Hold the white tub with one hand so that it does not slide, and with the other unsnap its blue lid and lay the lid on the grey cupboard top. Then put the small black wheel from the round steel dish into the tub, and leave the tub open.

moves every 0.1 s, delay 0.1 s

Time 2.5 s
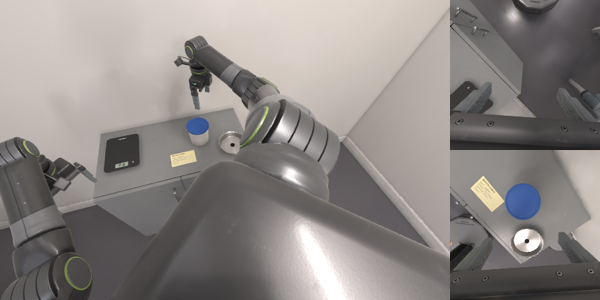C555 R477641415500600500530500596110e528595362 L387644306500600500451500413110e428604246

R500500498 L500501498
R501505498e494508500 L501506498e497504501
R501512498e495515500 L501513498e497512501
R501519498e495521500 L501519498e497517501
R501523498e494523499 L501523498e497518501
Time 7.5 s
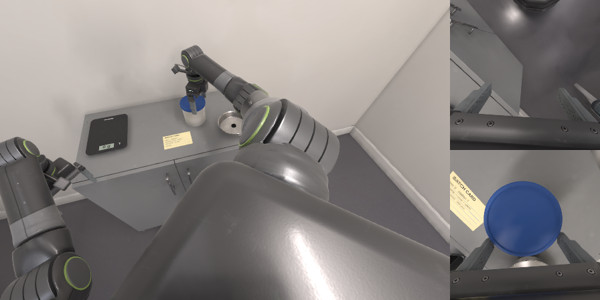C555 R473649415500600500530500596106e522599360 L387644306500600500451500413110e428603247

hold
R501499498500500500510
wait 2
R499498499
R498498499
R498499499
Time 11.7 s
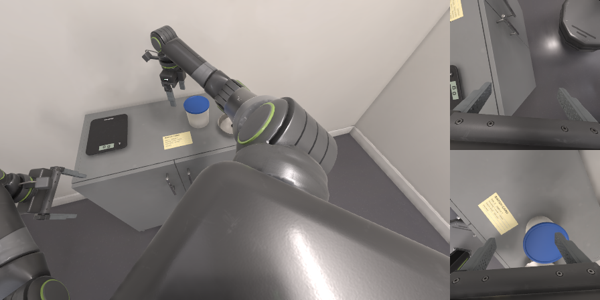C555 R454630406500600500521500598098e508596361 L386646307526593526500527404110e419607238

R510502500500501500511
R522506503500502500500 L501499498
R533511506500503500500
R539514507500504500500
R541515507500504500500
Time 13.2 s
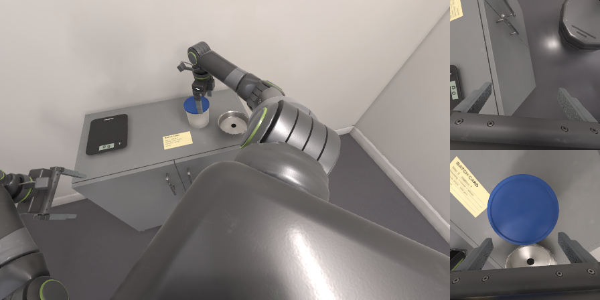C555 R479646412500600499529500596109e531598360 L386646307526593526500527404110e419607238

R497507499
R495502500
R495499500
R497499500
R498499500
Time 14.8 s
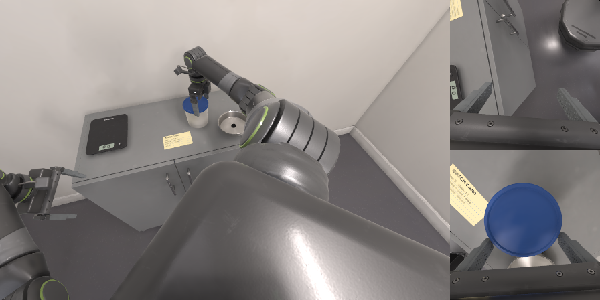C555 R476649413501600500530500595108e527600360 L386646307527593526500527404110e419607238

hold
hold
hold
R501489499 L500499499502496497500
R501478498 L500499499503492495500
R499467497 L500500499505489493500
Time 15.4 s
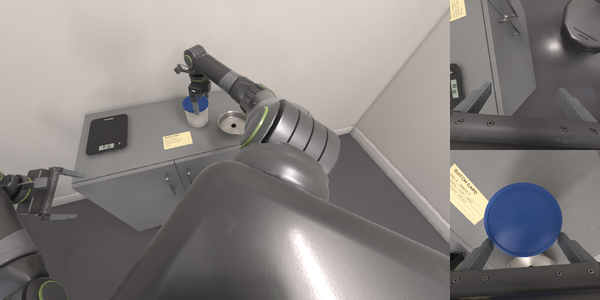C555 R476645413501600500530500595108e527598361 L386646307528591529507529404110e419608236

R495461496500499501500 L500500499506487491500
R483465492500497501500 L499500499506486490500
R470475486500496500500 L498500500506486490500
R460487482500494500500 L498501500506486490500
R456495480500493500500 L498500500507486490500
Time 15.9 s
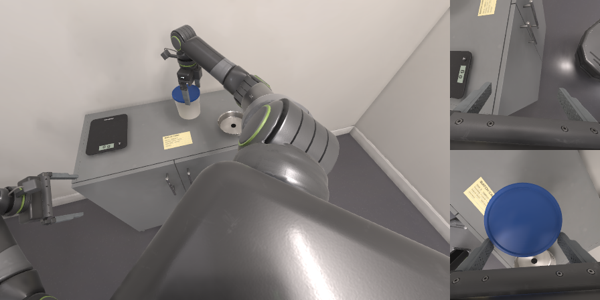C555 R464630408500600500524500597108e518595363 L385647308534581547537534414110e418613230

R456499478500494500500 L498500500507486490500
R457499478500494500500 L499499500506486490500
R458498477500493500500 L499499500506486490500
R458498476501493501500 L498500499506486491500
R458499476501494501500 L498500499506485491500
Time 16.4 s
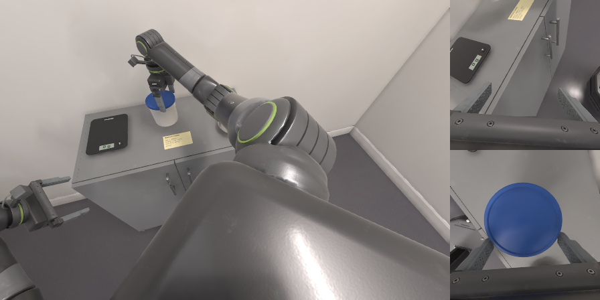C555 R440630397500600500511500599108e496599357 L384647309533568565565534431110e420619224

R458499475500494500500 L498499499506485490500
R460500472500494500500 L497499500507486490500
R462501470500494501500 L497500500507486490500
R466502468500494501500 L497500499506486490500
R469503465500494500500 L497499499506486490500
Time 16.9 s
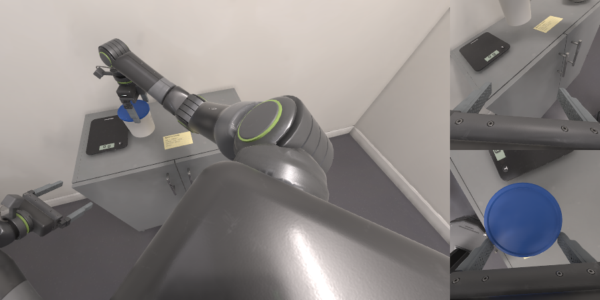C555 R418631383500600500500500600108e478600347 L382648310525554580586525456110e425625218

R472504462500494500500 L497499499506486490500
R475505461500494500500 L497500499506486491500
R476506460500494500500 L497500499506486491500
R477506460500494500500 L496499499506486490500
R477506460500494501500 L496499499507486490500
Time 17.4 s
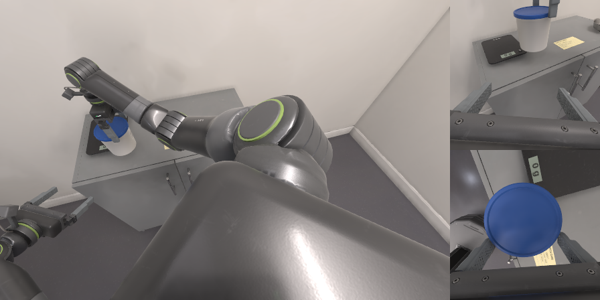C554 R403635362501600500488500599108e466604333 L380648310511542590598511483110e432630214

R476506460500493501500 L496500498506486491500
R476506460500493500500 L497500498504489493500
R477506460500494500500 L498499499503493495500
R480506464500495500500 L500500499502496498500
R483505469500495500500
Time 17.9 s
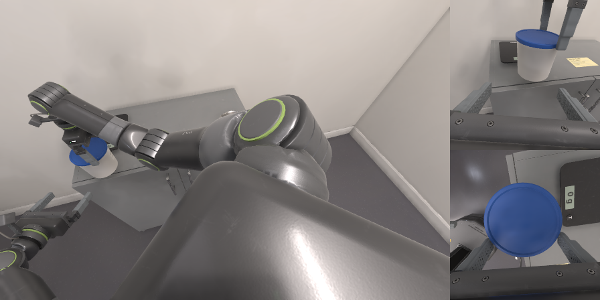C554 R390639342500600500477500597108e457605319 L378648310499534594600500501110e437633213

R487504476500496501500
R492502483
R496500492500499500500
hold
hold
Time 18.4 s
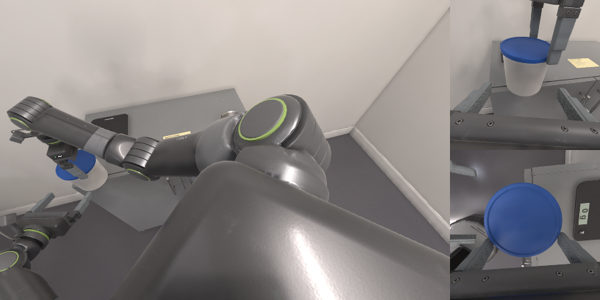C554 R385640334500600500473500596108e453604314 L378648310498534594600500502110e438633213

hold
R502499499
hold
L501498499
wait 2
L502499499
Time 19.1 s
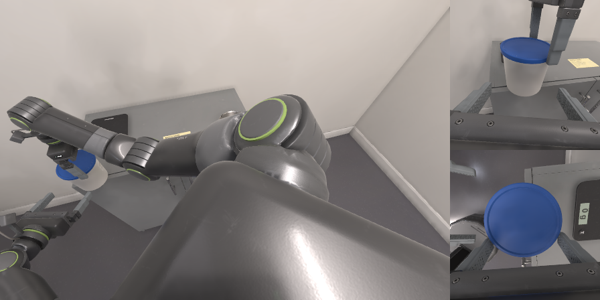C554 R385640334500600500473500596108e453604313 L378648310498534594600500502110e438633213

hold
L501500500
L501503508
L500508518
L500512526
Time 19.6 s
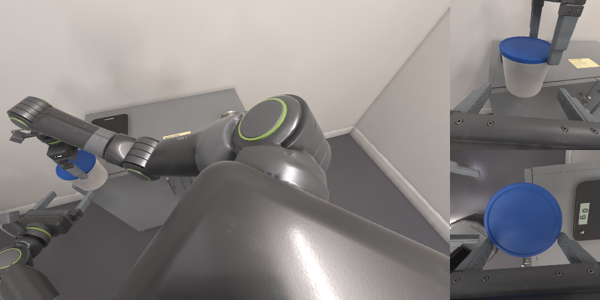C554 R385640334500600500473500596108e453604314 L378650314499534594600500502110e437632216

L500514529
L501511529
L501509527
L500506524
L500504520
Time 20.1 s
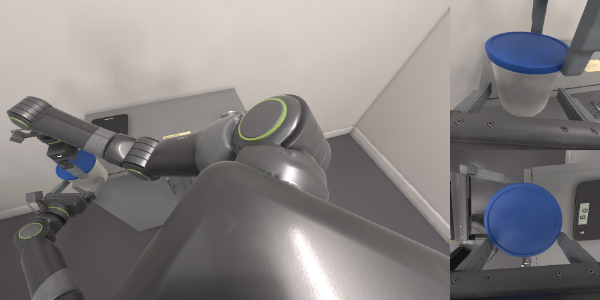C554 R385640334500600500473500596108e453604313 L378656330499534594600500501110e430623226

L501502515
L501501511
hold
hold
hold
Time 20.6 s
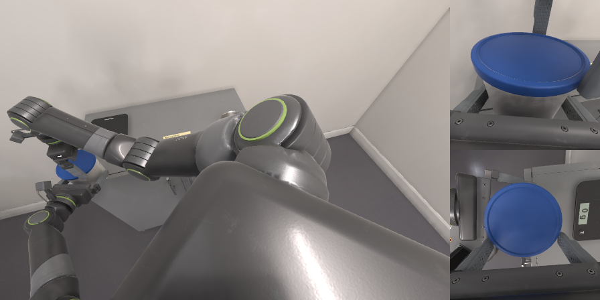C554 R385640334500600500473500596108e454604313 L378658335498534594600500502110e427619231

L501498498500500500471
hold
hold
hold
hold
hold
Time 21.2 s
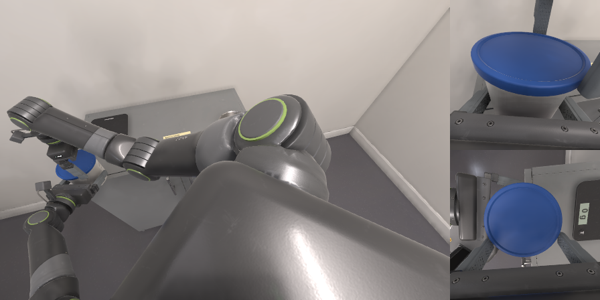C554 R385640334500600500473500596107e454604313 L378658335498534594600500502097e427618231

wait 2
R501498499
R500496499 L502499499
R500493498 L502501498
R500490498 L502503498
R500488498
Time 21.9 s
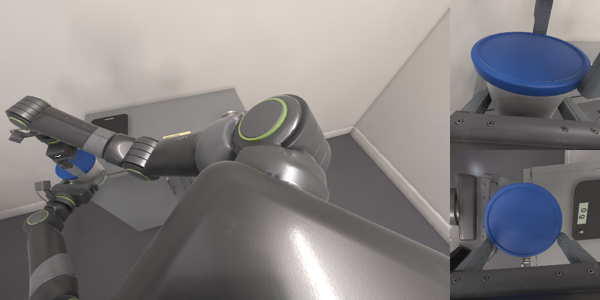C554 R385639334501600501473499596108e453604313 L378658335499533594600500501096e426618231

R500486498 L502504497
R501491499
R501491499 L502497498
R501490498 L502496498
R501489498 L502495498
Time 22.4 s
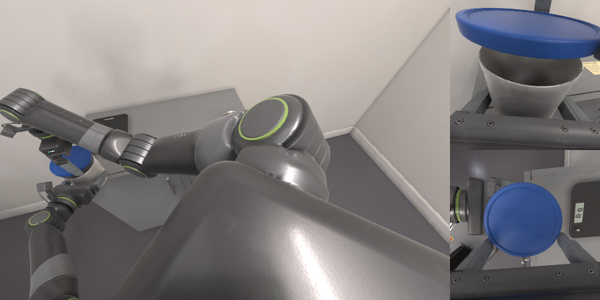C554 R385633334500600500473500596107e452601314 L378659335498534594600500502096e426618231

R501488499
R501487499501500502500
R501487499501500503500
R501492499501500502500
R501497499
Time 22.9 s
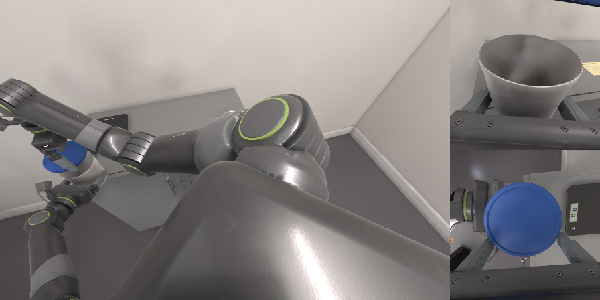C554 R385628334497600501473498596107e452601315 L378658335498534594600500502096e427618231

hold
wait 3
L502497498
L502496497
R501500499
hold
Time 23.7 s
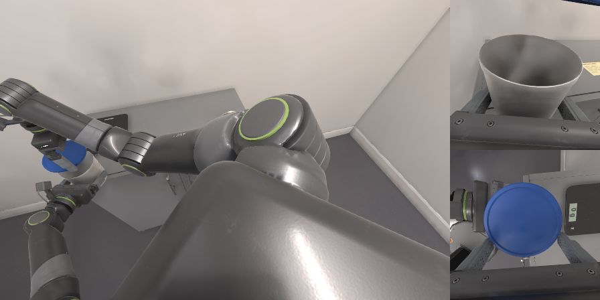C554 R385628334497600501473498596107e452601315 L378658335498534594600500502096e427619231

hold
hold
R505498511501504503500
R509498523501509505500
R515499534500513503500 L502498499
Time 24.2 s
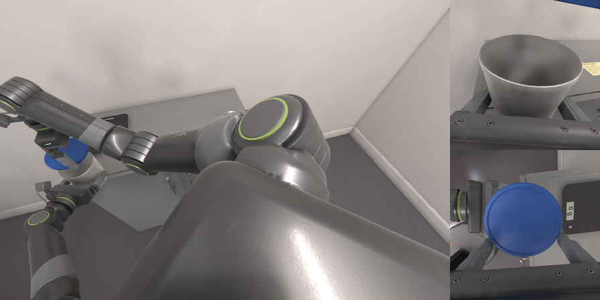C554 R387628339494600503479496598107e455602318 L378658335498534594600500502096e427619231

R519500541499516499500
R521504544498517497500
R522508543498517497500
R524515539499516498500
R525522534500515498500
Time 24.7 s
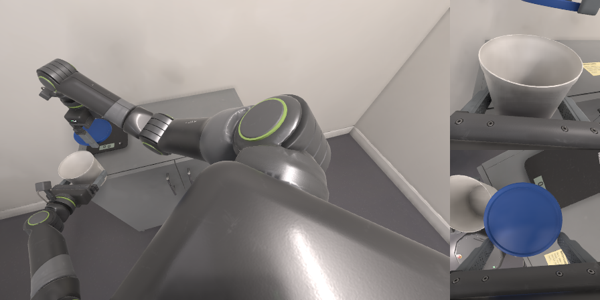C555 R398632362498600501510499599107e463601332 L378658335498534594600500502096e427619230

R524528530500514499500
R524532528500513500500
R524534527500513500500
R524534526500513500500
R524533526500512499500
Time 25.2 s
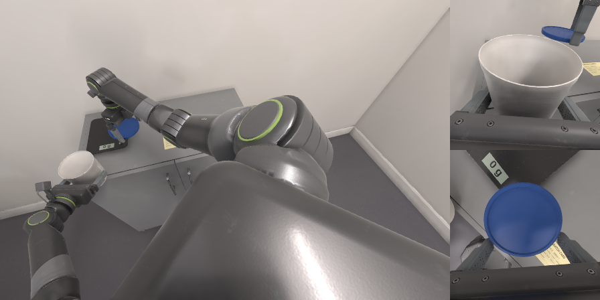C555 R411650379499600500535500593107e473605339 L378658335498534594600500502096e427619230

R523532524500512500500
R518533518500509500500
R512534511500506500500
R505528504
R502523499
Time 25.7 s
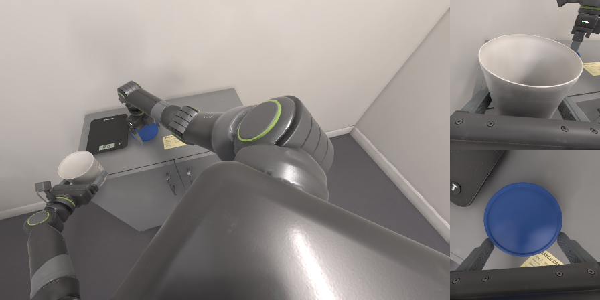C555 R419669388500600499549501587107e476604342 L378658334498534594600500502096e427619230

R501516498
R501510498501500500510
R501503497
hold
hold
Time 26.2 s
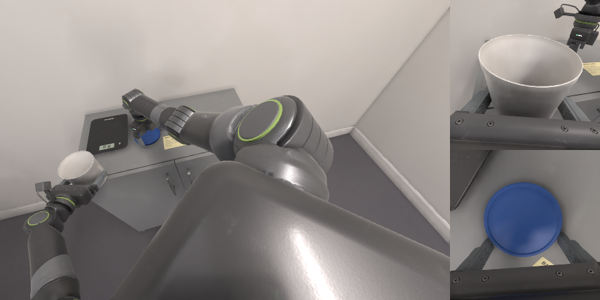C554 R418674388500600500549500587107e473603341 L378658335498534594600500502096e426619231

hold
hold
hold
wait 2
R504498495
R508493494500500500460
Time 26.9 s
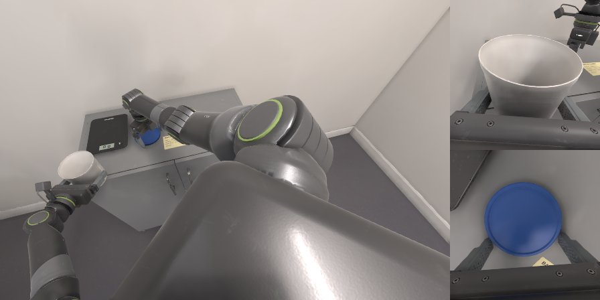C554 R418674388500600500549500587110e474605341 L378658335498534594600500502096e426619231

R509477494500500500460
R506462493500500500460
R497456487
R488456480499500500460
R478461473499500500460
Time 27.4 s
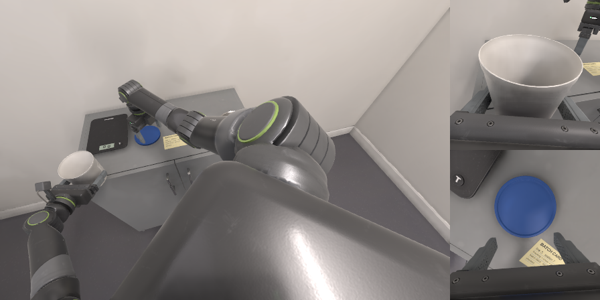C555 R419658383500600500549500587080e479608341 L378657335498534594600500502096e426619230

R473466469499500500465
R471469467498500501500
R471470467
R471472466499500501500
R470475464498500501500
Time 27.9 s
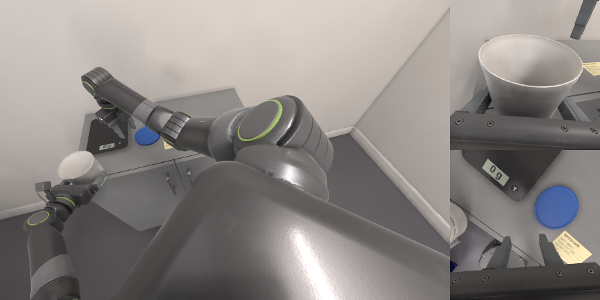C555 R404641367499600498549503587038e467604334 L378658335498534594600500502096e427619230

R470483461
R469491459
R471500460499500501500
R475506464
R485514477
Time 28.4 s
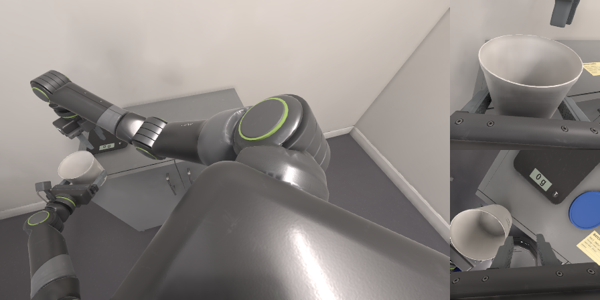C554 R387636347497600495549505587038e455599323 L378658335498534594600500502096e427619231

R494519490
R500520497
R502517499
R502510499
hold
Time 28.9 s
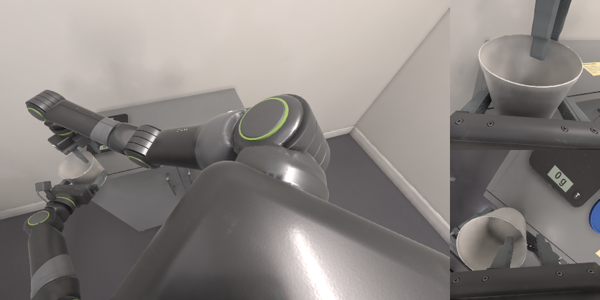C555 R384646343497600495549506587038e454601320 L378658335498534594600500502096e427619230

hold
R501498498500500500462
hold
hold
hold
hold
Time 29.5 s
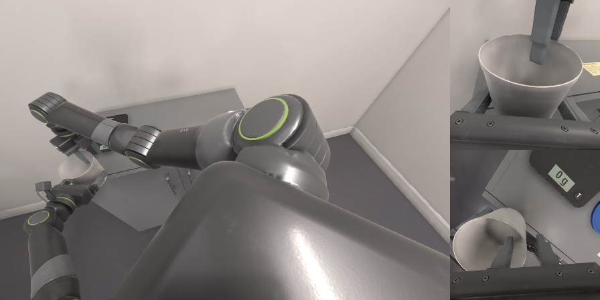C554 R384646343497600495549506587024e454601320 L378658335498534594600500502096e427619231

hold
hold
hold
R502499499500499500500
hold
hold
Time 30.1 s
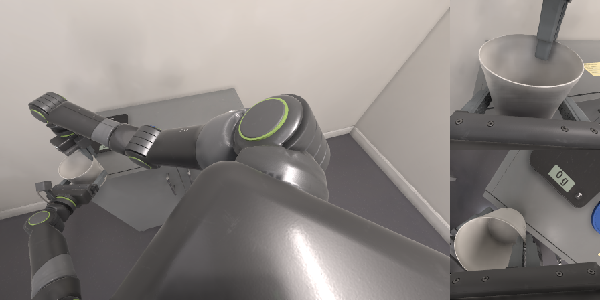C554 R384646343497600495549506587002e454601320 L378658335498534594600500502097e427619231

L501498498500501500514
hold
hold
hold
hold
L502498498
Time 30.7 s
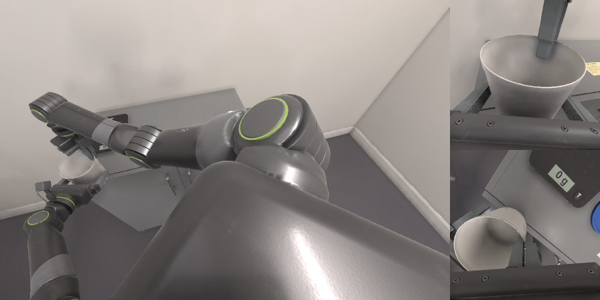C554 R384646343497600495549506587002e454601320 L378658335499534594600500501110e427619231

hold
L502498498
L502497493
L502496483
L502495473
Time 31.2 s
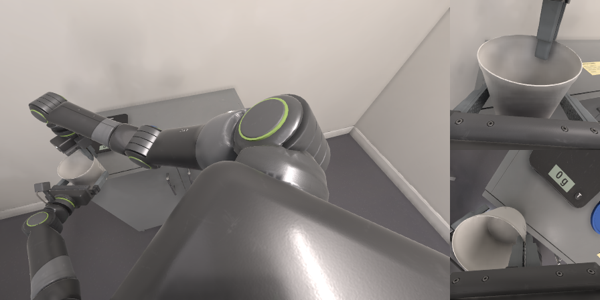C555 R384646343497600495549506587002e454601320 L378657332499534594600500501110e429621228

L502494468
R506497503500501500500 L502493466
R513496510500502500500 L503491464
R522495519500504500500 L502492467
R530493527500506500500 L502493474
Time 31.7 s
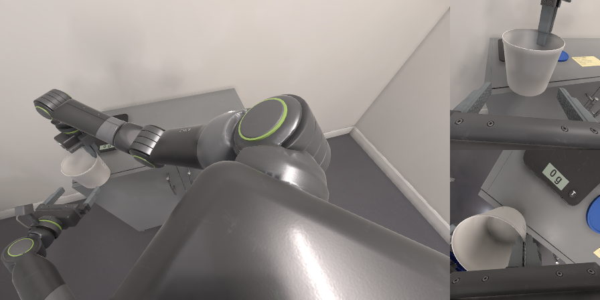C554 R389644348497600495551506586003e458603323 L378654314499534594600500501110e437632216

R535492531500506500500 L502495484
R537492533500506500500 L501498493
R537491534500507500500
R537491534500507500500 L501499499
R537491533500507500500
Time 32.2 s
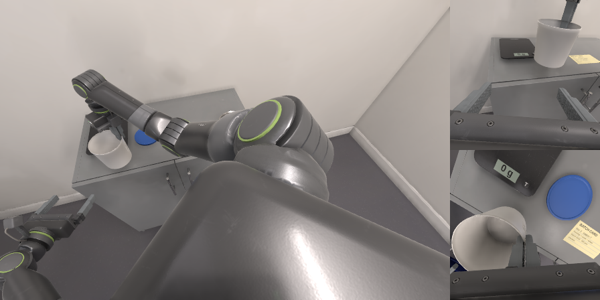C555 R408640366496600495562506578003e473608337 L378653310499534594600500501110e437633212

R537491533500507499500
R537491533500506500500
R537492532500506500500
R538494531500507500500
R539495530500507500500
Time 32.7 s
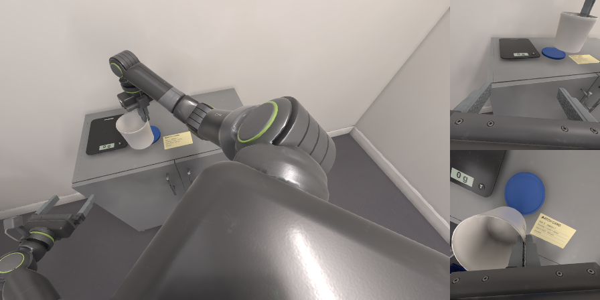C555 R429637384496600496571506570003e490606350 L378653309499534594600500501110e437633212

R540496530500507500500
R540497530500507500500
R540498529500507500500
R540499529501506500500
R540499529501506499500
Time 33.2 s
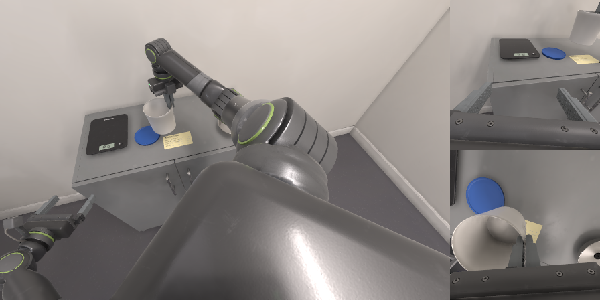C555 R451636401495600496580506560003e509600359 L378653309499534594600500501110e437633212

R539498529500507500500
R537498529500507500500
R537499530500506500500
R535502528501506500500
R532508526501506500500
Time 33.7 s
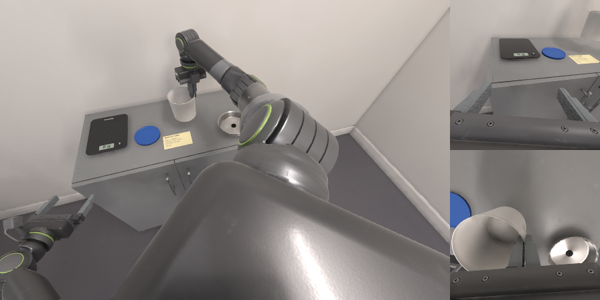C555 R471636418495600497586506550003e521592364 L378653309499534594600500501110e437633212

R524517519500504500500
R513527509
R504530501501501500500
R500526498
R500520498
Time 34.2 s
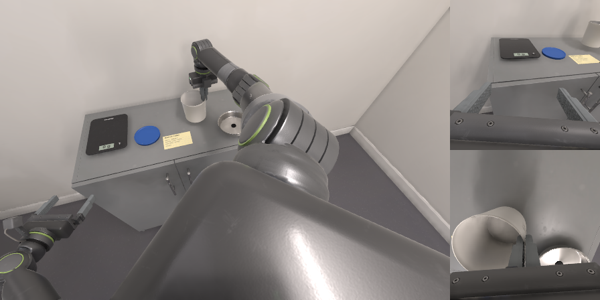C555 R478650424495600497589506546003e521595363 L378653309499534594600500501110e437633212

R501513498
R501507498500500500528
R500502498
hold
hold
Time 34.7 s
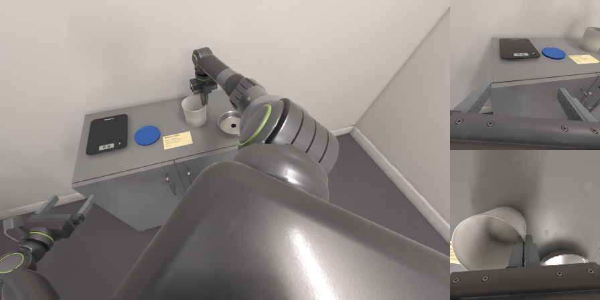C555 R477654424495600497589506546009e519596363 L378653309499534594600500501110e437633212

hold
hold
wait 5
L500499499
L499500499
R501497498
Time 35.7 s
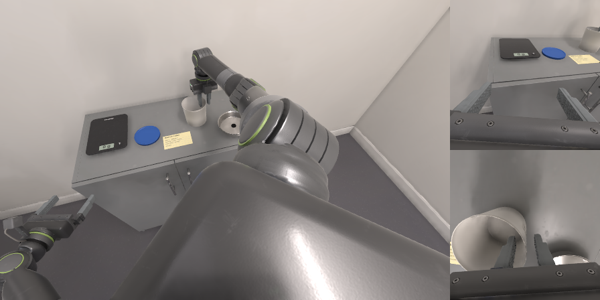C555 R478655424495600497589506546031e519596362 L378653309499534594600500501110e436633212

hold
hold
R500499498
R500497498500500500516
R500487498
R503477497
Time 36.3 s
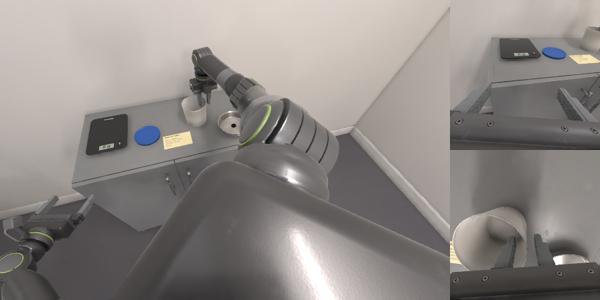C555 R477652424495600497589506546031e520595363 L378653309499534594600500501110e436633212

R515477490501499499500
R527483483
R538494478501498499500
R544504475501498498500
R545509473501498498500
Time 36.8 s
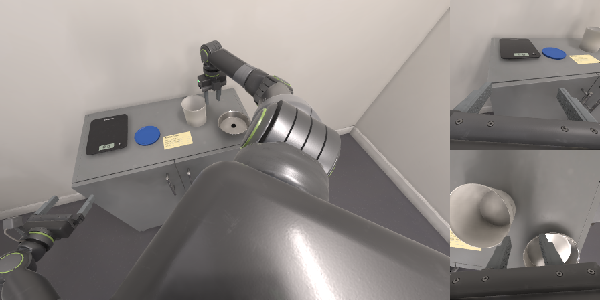C555 R492647415497600499587503548047e543592361 L378653309499534594600500501110e436633212

R543510473500498498500
R539515476500498499500
R532521480500498499500
R521527487
R510530493
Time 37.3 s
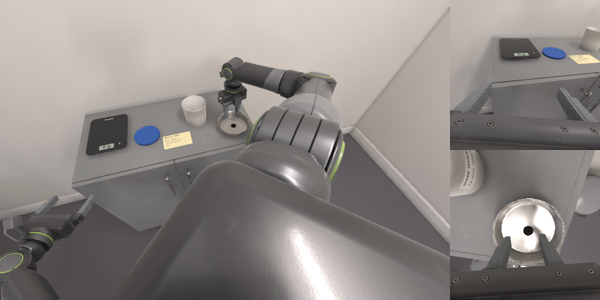C554 R511657404500600500586500551047e563588355 L377653310499534594600500501110e435633213

R504528497
R502522498
R501512498
hold
hold
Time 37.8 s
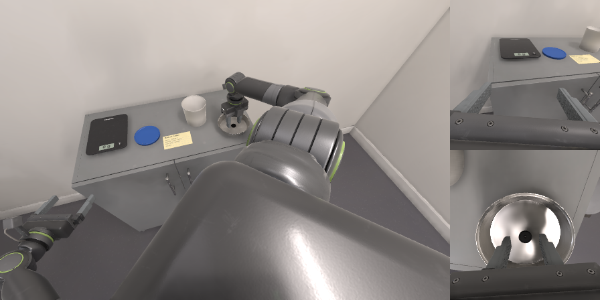C555 R512667403500600499586500551047e561595352 L377653310499534594600500501110e436633212

hold
R501502499
R501505500
R500506500
R500505499501500500500
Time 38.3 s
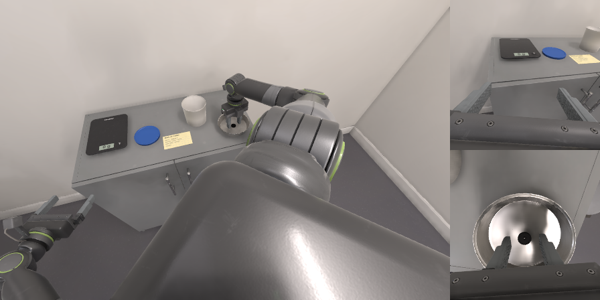C555 R512669404500600499586500551047e560597351 L377653310499534594600500501110e436633212

R500503499
hold
hold
R501500499500500500472
hold
hold
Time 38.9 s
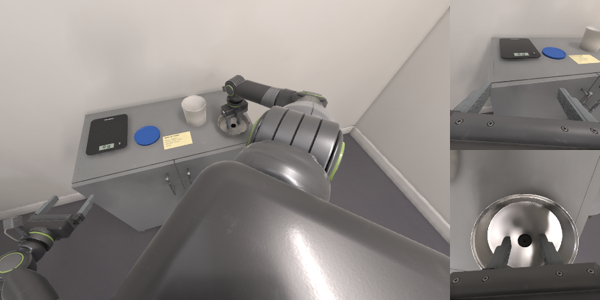C554 R512670404500600500586500551047e560598351 L377653310499534594600500501110e436633213

hold
hold
R501500499
hold
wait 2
R501488498
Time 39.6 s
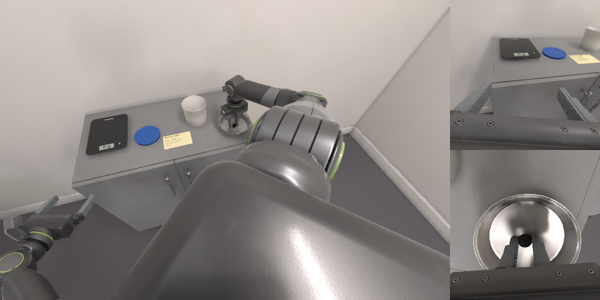C554 R512670404500600500586500551023e560598351 L377653310499534594600500501110e436633213

R499475499
R492464502
R483460503
R474460506
R467464509
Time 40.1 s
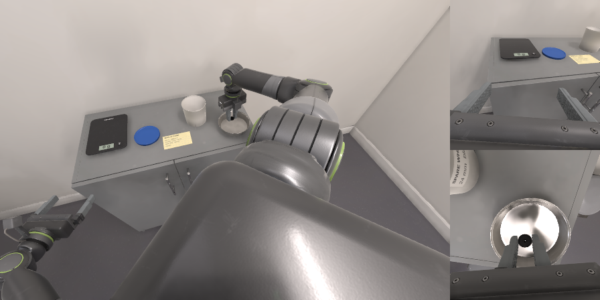C555 R506655405500600500586500551023e558589357 L377653310499534594600500501110e435633212

R463470510
R460476511
R457483511
R455489512
R454495512
